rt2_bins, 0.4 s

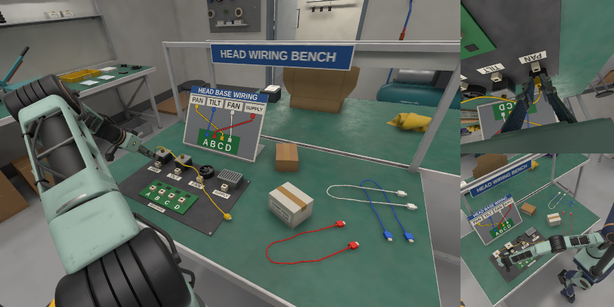R 493 565 875, 59 0 -81, -1 100 -1, 17. Base. Camera -6 -178 1408, 69 46 -56, 51 -86 -8

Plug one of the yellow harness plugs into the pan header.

0 128 129 126 128 128 128 255 128 128 128
